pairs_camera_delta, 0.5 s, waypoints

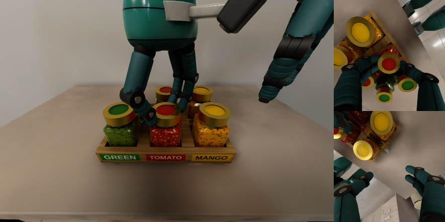R 161 -44 164, 1 82 57, 72 -40 57, 71, tips 0 -45 145, 12 43 147, -12 43 147. L -2 -4 182, 0 82 57, -66 43 -61, 41, tips 0 30 145, 12 -28 147, -12 -28 147. Base. Head 0 35. Camera 194, 0 -82 -57

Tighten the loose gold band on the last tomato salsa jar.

R: grip=+1 thumb thumb_x=+0 thumb_y=-1 thumb_z=+0 index index_x=+0 index_y=+1 index_z=+0 middle middle_x=+0 middle_y=+1 middle_z=+0 | L: position x=+0 y=-8 z=-6 rotation rx=+0.0 ry=-1.8 rz=-1.3 grip=+31 thumb thumb_x=+0 thumb_y=+20 thumb_z=+0 index index_x=+0 index_y=-16 index_z=+0 middle middle_x=+0 middle_y=-17 middle_z=+0 | base forward=+0 left=+0 turn_left=+0.0
